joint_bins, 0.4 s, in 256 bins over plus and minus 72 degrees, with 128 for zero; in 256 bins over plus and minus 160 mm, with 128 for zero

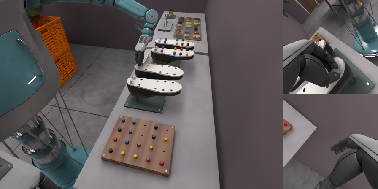R joints 29 34 -29 137 24 -107 46, 407 -196 241, 0 0 -100, 100 0 0, 96, tips 15 -12 123, 21 106 124, 4 106 125. L joints 57 75 -78 66 128 -78 -116, 355 493 123, 0 -1 -100, 6 100 -1, 7, tips 16 -35 124, 24 -57 125, 7 -58 125. Torso joints 402. Base. Camera 627 -218 586, -26 68 -68, 94 34 -1

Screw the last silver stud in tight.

128 128 128 128 128 128 128 255 128 128 128 128 128 128 128 128 128 142 109 119 119 93 93 70 0 127 132 130 129 125 129 128 126 129 128 128 128 128
